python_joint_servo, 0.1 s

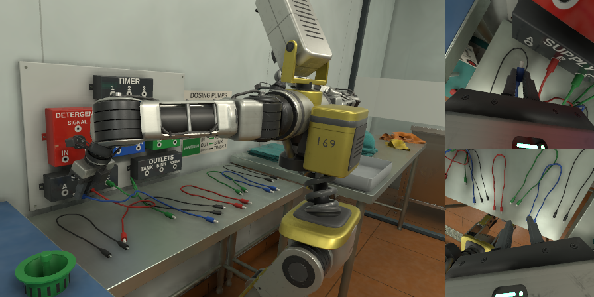R joints 83 96 -60 129 117 -89 13, 299 -307 279, 13 34 -93, 42 -87 -26, 30. L joints 88 65 -105 99 -117 57 -123, 522 364 92, 44 10 -89, 22 -98 0, 15. Torso joints 378. Base. Camera -264 831 460, 54 -81 -24, -82 -57 8
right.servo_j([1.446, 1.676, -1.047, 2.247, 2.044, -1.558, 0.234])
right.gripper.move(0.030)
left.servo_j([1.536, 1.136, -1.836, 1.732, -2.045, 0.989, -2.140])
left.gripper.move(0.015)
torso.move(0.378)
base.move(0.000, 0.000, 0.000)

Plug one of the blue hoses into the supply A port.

left.servo_j([1.527, 1.181, -1.850, 1.687, -1.956, 0.818, -2.469])
left.gripper.move(0.000)
base.move(0.000, 0.000, -0.001)
